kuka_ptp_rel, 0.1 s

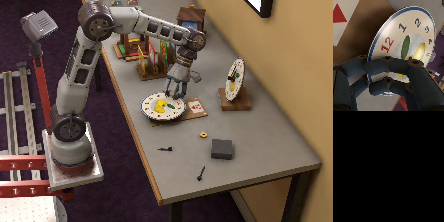R joints -1 14 102 -17 92 148, 687 -69 31, -46 -30 -84, -67 -51 55, 0, tips 18 -15 131, 18 -21 106, -18 -21 107, -18 -16 131. Torso joints 94. Camera 249 -1426 1132, 23 74 -63, 96 -29 1

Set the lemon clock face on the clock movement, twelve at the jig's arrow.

PTP_REL {A1 0.00, A2 0.05, A3 0.10, A4 0.00, A5 -0.15, A6 0.05}
